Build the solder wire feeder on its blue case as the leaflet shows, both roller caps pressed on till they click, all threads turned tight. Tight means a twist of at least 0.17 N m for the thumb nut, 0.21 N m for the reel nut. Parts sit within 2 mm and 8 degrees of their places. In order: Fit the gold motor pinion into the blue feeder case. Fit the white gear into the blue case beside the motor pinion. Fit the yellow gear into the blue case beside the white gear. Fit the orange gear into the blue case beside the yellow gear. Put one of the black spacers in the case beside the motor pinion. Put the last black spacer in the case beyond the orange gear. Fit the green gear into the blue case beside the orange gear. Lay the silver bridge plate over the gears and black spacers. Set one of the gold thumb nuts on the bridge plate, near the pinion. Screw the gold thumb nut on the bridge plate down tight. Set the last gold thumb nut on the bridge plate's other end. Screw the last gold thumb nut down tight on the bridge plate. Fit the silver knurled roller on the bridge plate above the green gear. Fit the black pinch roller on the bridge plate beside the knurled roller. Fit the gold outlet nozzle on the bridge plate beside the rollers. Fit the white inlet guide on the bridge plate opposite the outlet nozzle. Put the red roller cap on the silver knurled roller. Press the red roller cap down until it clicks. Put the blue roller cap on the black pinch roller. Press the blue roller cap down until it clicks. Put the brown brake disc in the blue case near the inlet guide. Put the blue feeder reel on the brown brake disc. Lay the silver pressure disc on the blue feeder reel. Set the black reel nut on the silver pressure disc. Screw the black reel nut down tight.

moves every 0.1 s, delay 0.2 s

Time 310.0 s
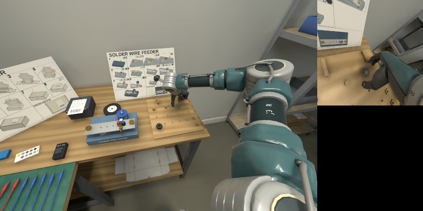C544 R527626387500600500565500576063t515508625i524586626m506586626r490541565l479539559e576548323 E469544

R499499499
hold
hold
R499499499
hold
R499499499
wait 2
R500507498t500504500i500496500m500496500
R500514498t500510500m500495499l500500499
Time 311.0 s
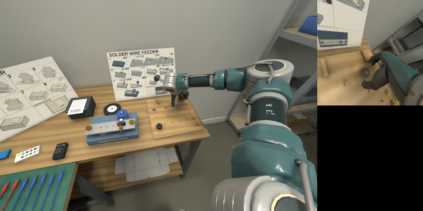C544 R527626387500600500565500576063t515508625i524586626m506586626r490541565l479539559e576548323 E469544

R500514498t500501500i500499500m500498500l501500500
R500510499t500506499i500496499m500496499
Rt500498500i500499500m500499500l500500501
R499501498
R499499498m500501500
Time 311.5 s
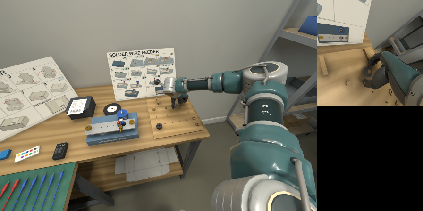C544 R528632387500600500565500576051t515514624i524581625m506581625r490541566l479539559e575550324 E469544

Rm500501500
Rt500503500i500497500m500497500
Rt500505500i500495500m500495500
Ri500495500m500495500
Rt500505500i500495500m500495500
Rt500504500i500495500m500495500
